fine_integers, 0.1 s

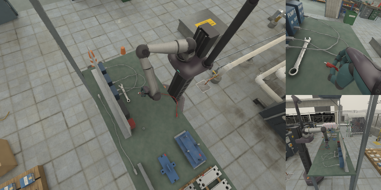R 445 15 56, 37 -19 -91, -38 -92 4, 1, tips 19 35 105, 19 57 108, 7 45 62, -11 43 56, -22 42 51. Base. Camera 763 498 1227, -25 -36 -90, -87 49 5
44465,1519,5618,29054,-5689,6162,81,1902,3503,10505,1851,5652,10770,674,4517,6233,-1052,4323,5568,-2181,4169,5068,0,0,0

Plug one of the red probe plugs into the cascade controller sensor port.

49789,6941,5557,29902,-2523,6402,0,1967,4202,10205,1975,4926,10346,677,4444,6303,-1026,4271,5580,-2135,4164,5065,5,0,1
